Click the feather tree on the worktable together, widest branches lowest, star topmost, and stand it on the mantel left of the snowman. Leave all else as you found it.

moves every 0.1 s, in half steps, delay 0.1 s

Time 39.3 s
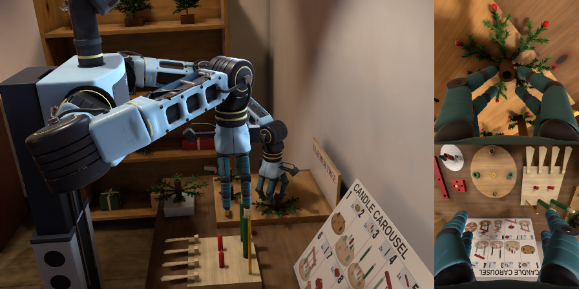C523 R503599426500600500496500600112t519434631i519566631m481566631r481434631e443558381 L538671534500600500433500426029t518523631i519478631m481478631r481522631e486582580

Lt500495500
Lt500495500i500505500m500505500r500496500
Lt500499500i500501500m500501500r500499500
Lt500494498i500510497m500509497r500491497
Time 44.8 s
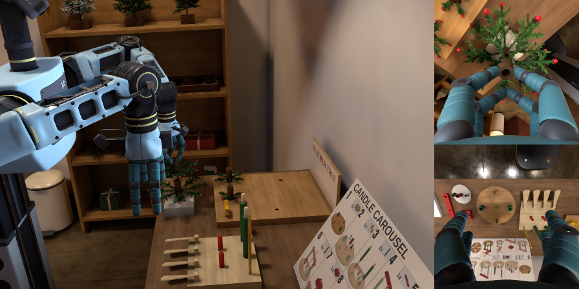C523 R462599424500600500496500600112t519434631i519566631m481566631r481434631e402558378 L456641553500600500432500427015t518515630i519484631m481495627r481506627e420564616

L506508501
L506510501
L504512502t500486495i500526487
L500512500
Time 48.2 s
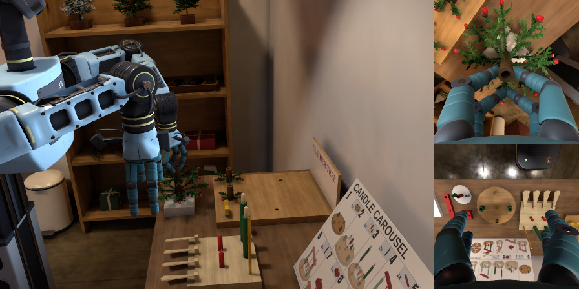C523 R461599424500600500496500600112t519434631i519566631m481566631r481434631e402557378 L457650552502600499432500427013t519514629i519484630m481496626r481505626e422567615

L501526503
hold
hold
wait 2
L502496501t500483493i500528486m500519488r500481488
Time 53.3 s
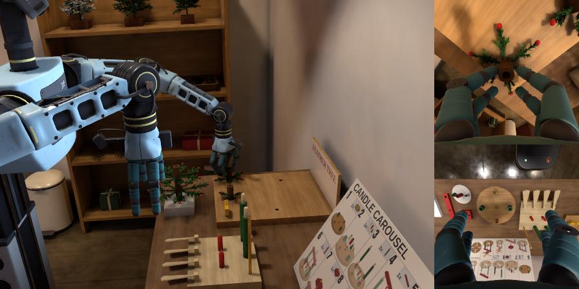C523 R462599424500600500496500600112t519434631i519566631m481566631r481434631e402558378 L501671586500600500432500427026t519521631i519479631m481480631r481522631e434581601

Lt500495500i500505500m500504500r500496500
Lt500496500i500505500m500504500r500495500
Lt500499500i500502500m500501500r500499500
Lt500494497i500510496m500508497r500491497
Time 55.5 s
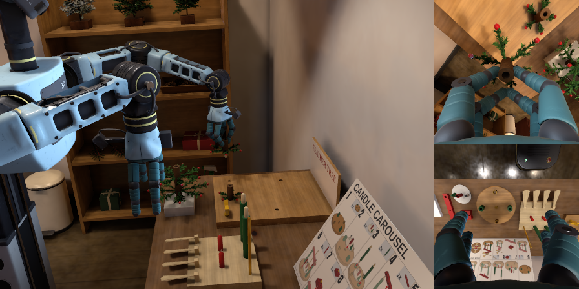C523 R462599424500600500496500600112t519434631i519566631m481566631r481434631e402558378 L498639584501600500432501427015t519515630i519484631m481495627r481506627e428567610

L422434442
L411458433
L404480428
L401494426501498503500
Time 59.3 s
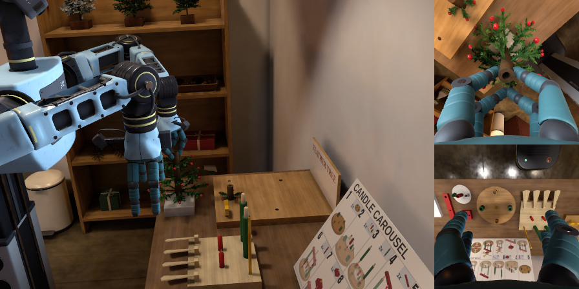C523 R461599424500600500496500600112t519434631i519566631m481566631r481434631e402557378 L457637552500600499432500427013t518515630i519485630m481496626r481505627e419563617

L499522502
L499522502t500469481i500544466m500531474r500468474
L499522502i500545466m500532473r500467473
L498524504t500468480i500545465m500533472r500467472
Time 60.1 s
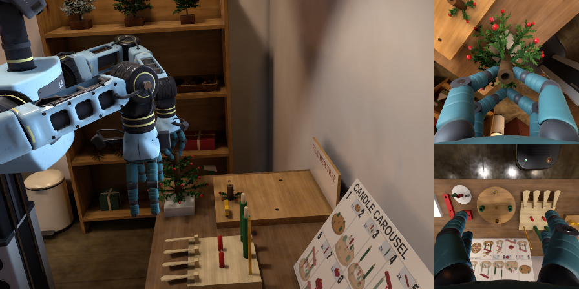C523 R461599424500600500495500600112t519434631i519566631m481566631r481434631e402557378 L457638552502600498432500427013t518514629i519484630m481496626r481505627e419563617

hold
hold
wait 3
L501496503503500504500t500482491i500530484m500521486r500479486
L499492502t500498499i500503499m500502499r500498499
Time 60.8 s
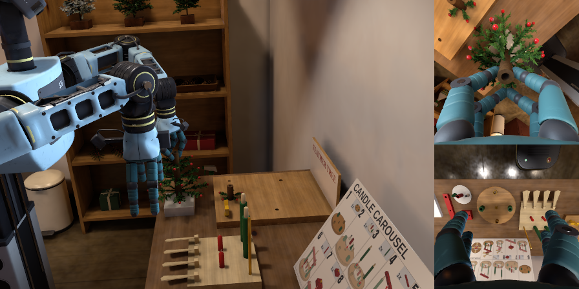C523 R461599424500600500496500600112t519434631i519566631m481566631r481434631e402557378 L457638552502600498432500427013t518513629i519484630m481496626r481505627e419563617

L500494500t500502500i500498500m500498500r500502500
Lt500503500i500496500m500496500r500504500
L496496500t500506500i500494500m500490501r500509501
Lt500508501i500493500m500487503r500512503
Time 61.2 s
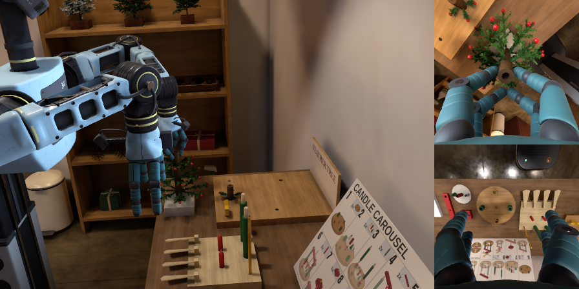C523 R462599424500600500496500600112t519434631i519566631m481566631r481434631e402557378 L457637552501600499432500427020t518517629i519481630m481493627r481508627e419563617

Lt500507501i500497500m500487503r500512503
Lt500503502m500490503r500509503
Lr500506502
hold
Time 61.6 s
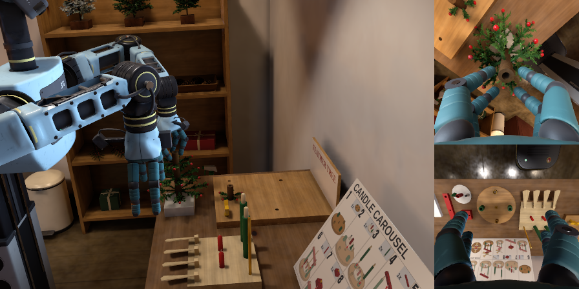C523 R462599424500600500496500600112t519434631i519566631m481566631r481434631e402557378 L457637552501600499432500427031t518524631i519476631m481479630r481520630e419563617

Lm500498501
hold
Li500500501m500499500r500501500
L497496501t500501500i500499501m500498500r500502500
L497476501
L502454501501498503500t500503500i500497500m500497500r500503500
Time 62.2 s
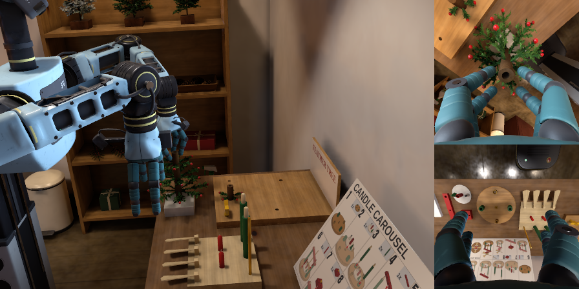C523 R462599424500600500496500600112t519434631i519566631m481566631r481434631e402558378 L457636552500600499432500427031t518524631i519476631m481476631r481524631e419563617

L520438501
L546436503m500498500r500502500
L579460505
L607488506t501501500i500499500m500499500r500502500
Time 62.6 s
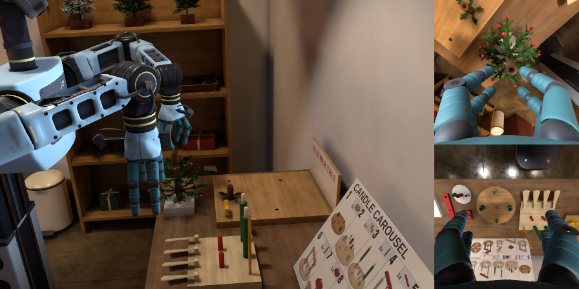C523 R461599424500600500496500600112t519434631i519566631m481566631r481434631e402558378 L462626552499600500432499426036t518527631i519474631m481474631r481526631e420560616

L621512506i500499500m500499500r500501500e556500448
L625522506m500499500r500501500
L621536506i500499500m500499500r500501500
L609556507
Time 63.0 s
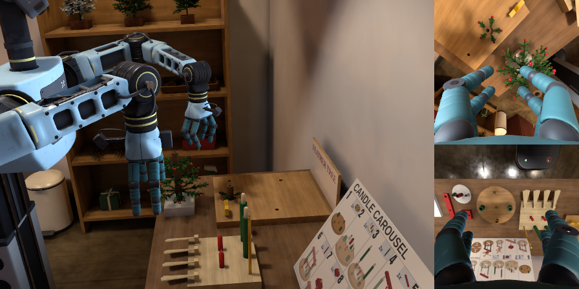C523 R462599424500600500495500600112t519434631i519566631m481566631r481434631e402557378 L484627553498600500433498426038t519527631i519473631m481473631r481527631e429560608

L588582505
L563602505
L536612505
L514610503
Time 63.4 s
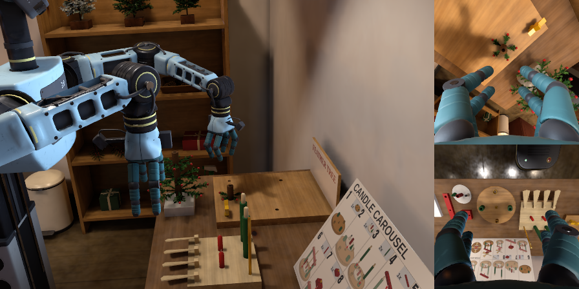C523 R462599424500600500495500600112t519434631i519566631m481566631r481434631e402557378 L499642554498600500433498426038t519527631i519473631m481473631r481528631e438567597

L502594501
L496574503
L496544503
L496520503
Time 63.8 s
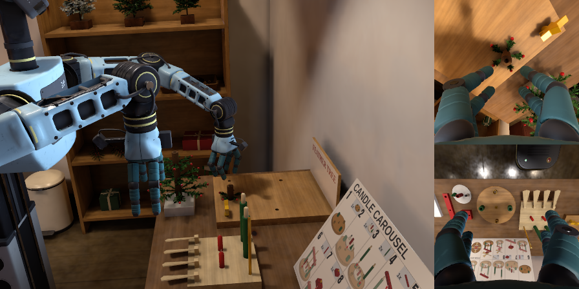C523 R462599424500600500495500600112t519434631i519566631m481566631r481434631e402558378 L501658554499600500433499426038t519527631i519473631m481473631r481528631e440575593

hold
hold
hold
L498516499501500498500t500497499i500504499m500504499r500496499
L500532500t500493498i500509498m500509498r500490498
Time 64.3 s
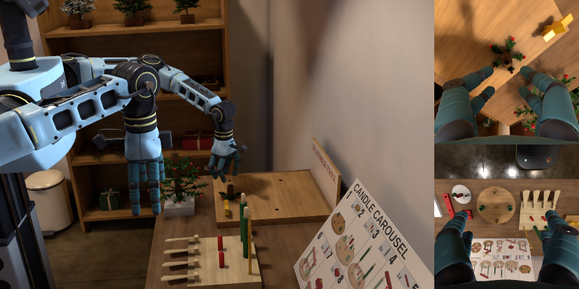C523 R462599424500600500496500600112t519434631i519566631m481566631r481434631e402557378 L500659554499600500432499426038t519527631i519473631m481473631r481528631e440577592

L500546500t500497499i500504499m500504499r500496499
L498548499t500493498i500511497m500511497r500489497
L497542501t500499500i500502500m500502500r500498500
L497532501t500494499i500510498m500510498r500490498
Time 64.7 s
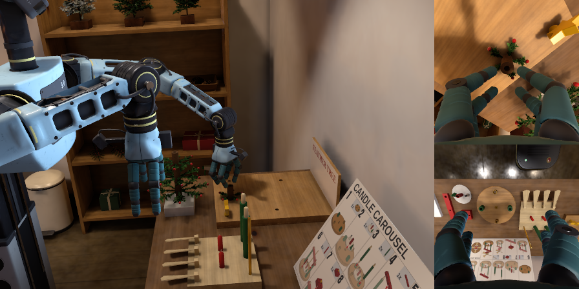C523 R462599424500600500496500600112t519434631i519566631m481566631r481434631e402557378 L501666554500600500432500426027t519522630i519479630m481479630r481521630e441580590

L497518501t500503502i500495502m500495502r500505502
hold
Li500492502
Lt500496500i500502501m500503501r500497501
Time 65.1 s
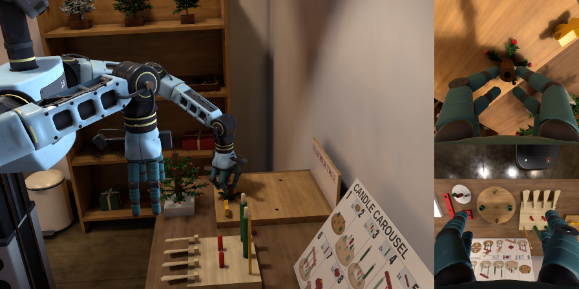C523 R462599424500600500495500600112t519434631i519566631m481566631r481434631e402557378 L501671554500600500432500426025t519522631i519480630m481481630r481519630e441583589

Lm500504501r500496501
Lt500494500m500505500r500495500
Lt500495500i500505500m500505500r500495500
Lt500498500i500504499m500504499r500496499
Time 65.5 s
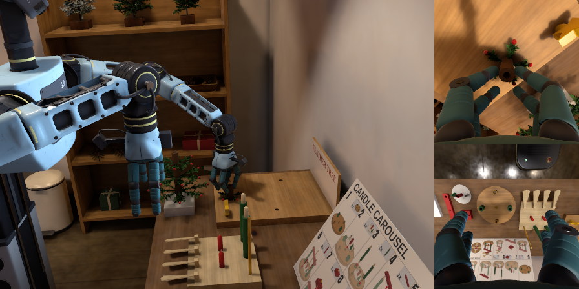C523 R462599424500600500496500600112t519434631i519566631m481566631r481434631e402557378 L501671554500600500432500426020t519518631i519482631m481482631r481518631e441583589

Lt500493497i500512495m500512495r500488495
Lt500487494i500521491m500519491r500481491
Lt500485493i500524489m500521490r500479490
Lt500485493i500524489
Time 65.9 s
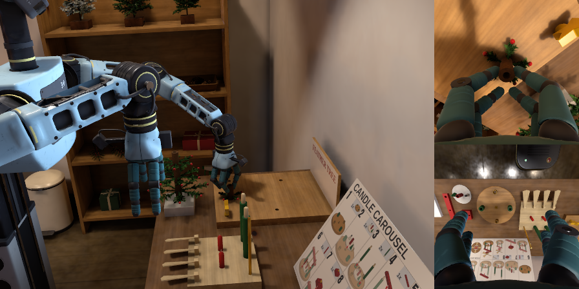C523 R462599424500600500496500600112t519434631i519566631m481566631r481434631e402557378 L501671554500600500432500426016t519516631i519484630m481492628r481508628e441583589

Lt499485494
hold
hold
L497482501
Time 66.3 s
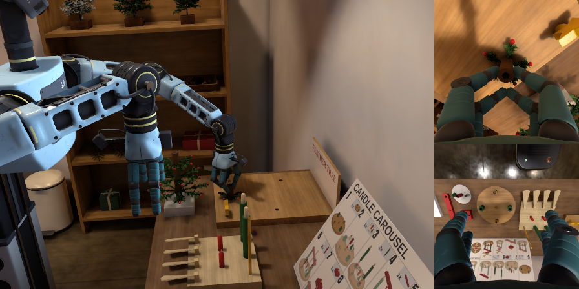C523 R462599424500600500495500600112t519434631i519566631m481566631r481434631e402557378 L501671554500600500432500426015t518515630i519484631m481495627r481506627e441583589

L497462501e500476509
L497434501e498462517
L497416501e497454519
L497396501e493444521
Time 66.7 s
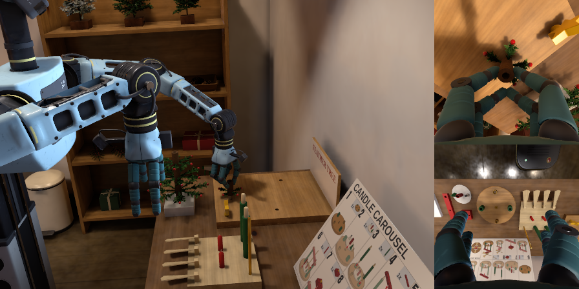C523 R462599424500600500496500600112t519434631i519566631m481566631r481434631e402558378 L501665554500600500432500426015t518515630i519484630m481495627r481506627e440579591

L496384503e493444521
L495376502500500500500
L493374501
L484376501
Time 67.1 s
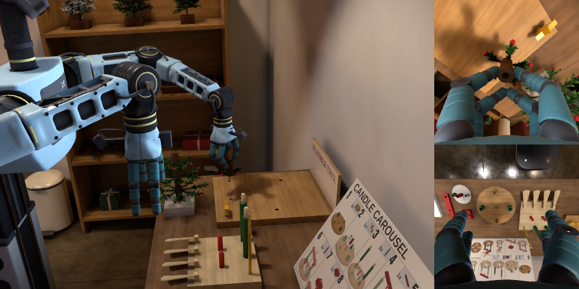C523 R462599424500600500496500600112t519434631i519566631m481566631r481434631e402558378 L501645554501600500432501426015t518515630i519484630m481495627r481506627e439569595

L470378500
L448390500
L428404501
L405430500
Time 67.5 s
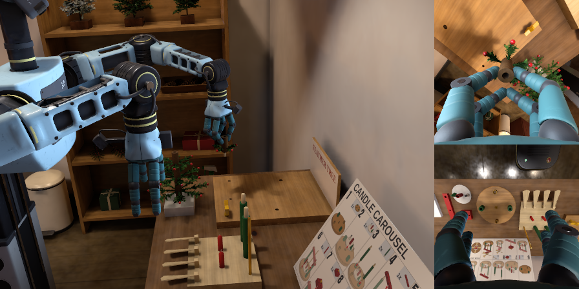C523 R462599424500600500495500600112t519434631i519566631m481566631r481434631e402558378 L496624554501600500432501426015t518515630i519484630m481495627r481506627e435560600

L387456500499502502500e448476552
L377482499
L375498498t501486495i499524489
L386506497i499524489
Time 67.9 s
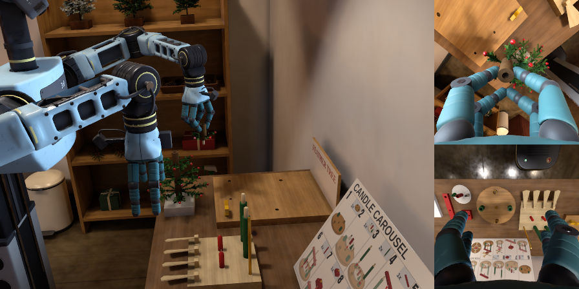C523 R462599424500600500496500600112t519434631i519566631m481566631r481434631e402558378 L478614554502600500432501427015t518515630i519484630m481495627r481506627e425555610

L400508498i499524489
L427514498t500486494i499524489
L451520499i499524489
L473518500i499524489
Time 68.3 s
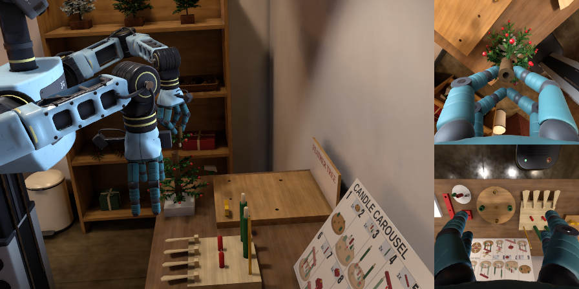C523 R461599424500600500496500600112t519434631i519566631m481566631r481434631e402558378 L460616553502600500432501427015t519515630i519484630m481495627r481506627e417556617

Li499524489
Li499524489
Li499524489
Li499524489
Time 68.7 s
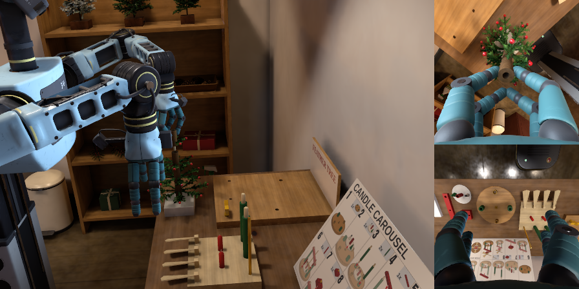C523 R462599424500600500495500600112t519434631i519566631m481566631r481434631e402558378 L457618553500600500432500427015t519515630i519484630m481495627r481506627e416557618

Li499524489
L498504499i499524489
L500508500499498502500i499524489
L500512500i499524489
L498512499i499524489
L498512499i499524489
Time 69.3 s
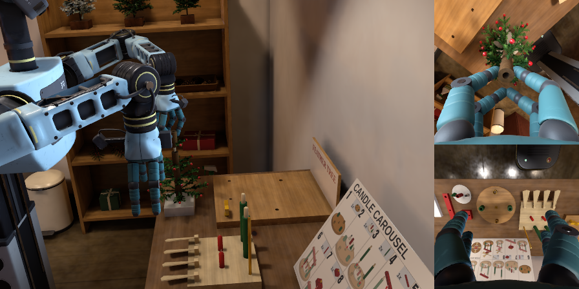C523 R462599424500600500496500600112t519434631i519566631m481566631r481434631e402558378 L457619553500600500432499426015t519515630i519484630m481495627r481506627e417558618

L497512501i499524489
L497512501i498524489
L497514501i498524489
L498514499i498524488e505496496
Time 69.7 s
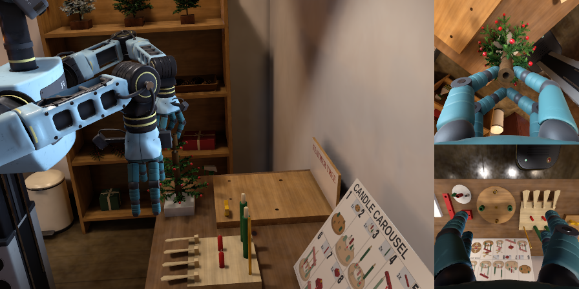C523 R462599424500600500495500600112t519434631i519566631m481566631r481434631e402558378 L457622553500600500432499426015t519515630i519484630m481495627r481506627e417559618

L498512499i498524488
L499512502i498524489
L497512501i498524489
L497498501i498523489
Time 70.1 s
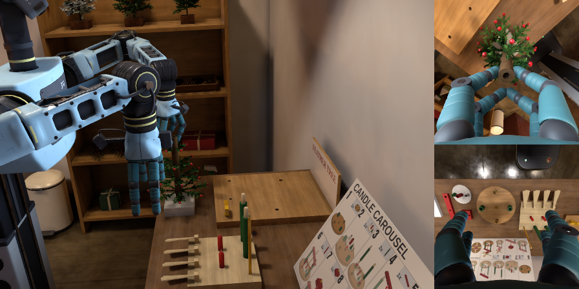C523 R461599424500600500496500600112t519434631i519566631m481566631r481434631e402558378 L457624552500600499432499426015t519515630i519484630m481495627r481506627e417558617

Li498524489
L499498502i498524489
Li498524489
Li498523489
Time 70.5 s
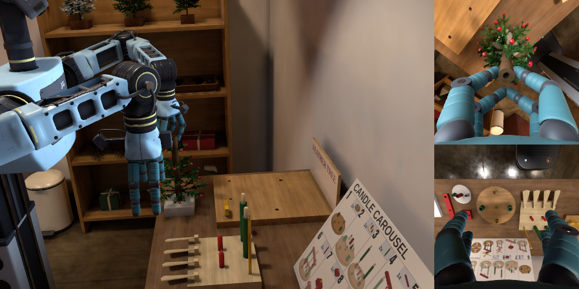C523 R462599424500600500496500600112t519434631i519566631m481566631r481434631e402558378 L457624552500600499432499426015t519515630i519484630m481495627r481506627e417558617

Li498523489
L499502502t500477489i499535479m500524484r500476484
L499508502t500469481i499545465m500534472r500466472
L497514501t500468481i499545464m500534471r500466471
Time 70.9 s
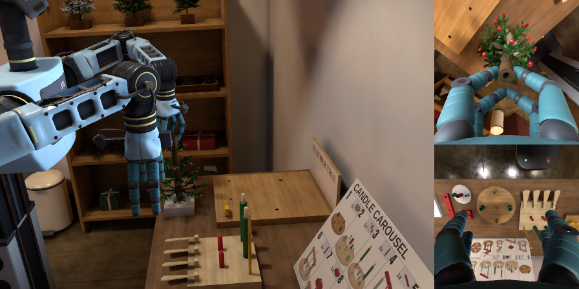C523 R462599424500600500495500600112t519434631i519566631m481566631r481434631e402558378 L457624552500600500432499426014t519515630i519484630m481495627r481505627e417558617

L497518501i499545465
L499520502i499545464r500466471
L498522504i499545464m500534471
L498522504
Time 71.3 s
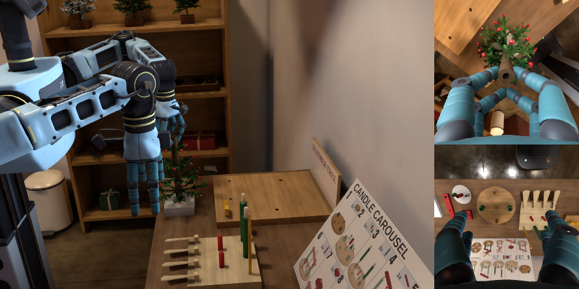C523 R461599424500600500496500600112t519434631i519566631m481566631r481434631e402557378 L457624552501600499432500426013t519514629i519485630m481495627r481505627e417559617

L498524504
L498524504503500504500
L498526504
hold
